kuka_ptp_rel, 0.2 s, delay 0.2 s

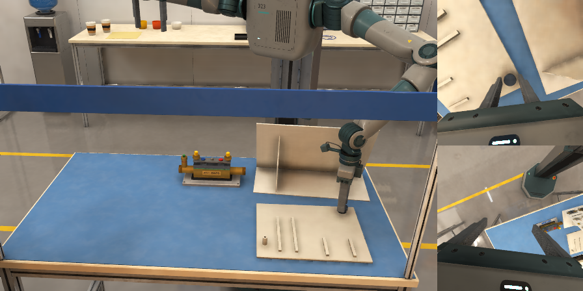R joints 112 80 -80 126 -67 113 -128, 385 -435 519, 0 0 -100, 0 100 0, 128. L joints 69 66 -110 98 -107 53 -41, 481 470 37, 0 0 -100, -99 -16 0, 45. Torso joints 928. Base. Camera 1743 804 889, -74 -49 -45, -55 83 0

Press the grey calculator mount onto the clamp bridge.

; hold
